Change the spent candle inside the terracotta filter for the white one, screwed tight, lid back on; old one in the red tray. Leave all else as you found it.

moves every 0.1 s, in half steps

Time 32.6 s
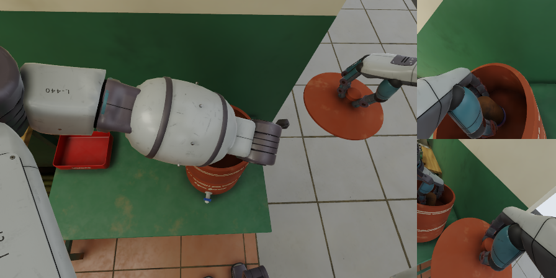C565 R601623340496600504434494575019t521537653i529578654m506575655e706552244 L515661323499600500559500419058t521481653i530403655m506403655e429558288

L497502497501598496500e415468436
L499498497501598496500e419468430
L499498497499600497500
L498496499499598497500e440462437
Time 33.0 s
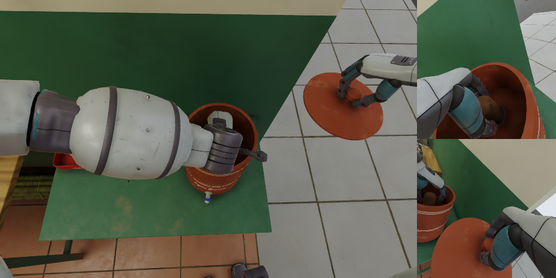C565 R601623340496600504434494575019t521537653i529578654m506575655e706552244 L515661323498600500488499401058t521481653i530403655m506403655e413551275

L499500497499594496500e467452452
L499498497499588496500
L499490504501568496500e530418491
L500502500499542497500e540438506
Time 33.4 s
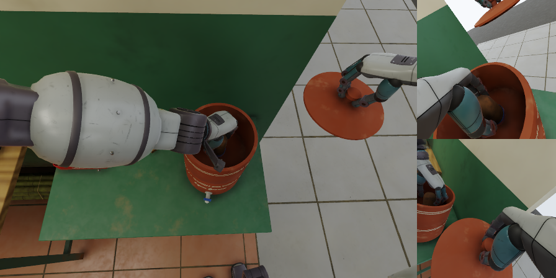C565 R601624340497600504434495575019t521537653i529578654m506575655e706553244 L515661322499600500432500427058t521481653i530403655m506403655e413537269

L499498502499528497500
L498502499498524499500e543456511
L498498499498524499500
L499498497498526499500e558448514
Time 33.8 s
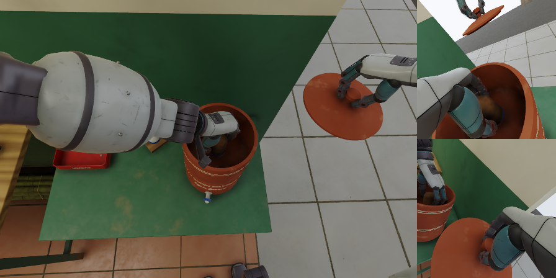C565 R601624340497600504434495575019t521537653i529578654m506575655e706553244 L515661322500600500418500443058t521481653i530403655m506403655e422526271

L501500498500522500500e549458511
L502500501500512500500e533478508
L499498502
hold
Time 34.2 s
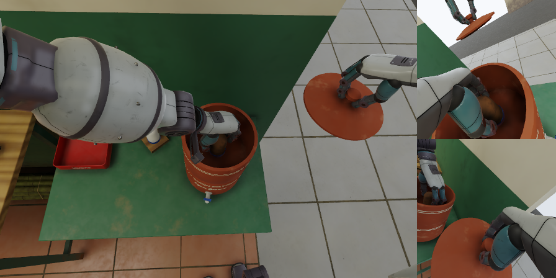C565 R601624340496600504434495575019t521537653i529578654m506575655e706553244 L515661323500600500412500452058t521481653i530403655m506403655e430521273

hold
hold
hold
hold
hold
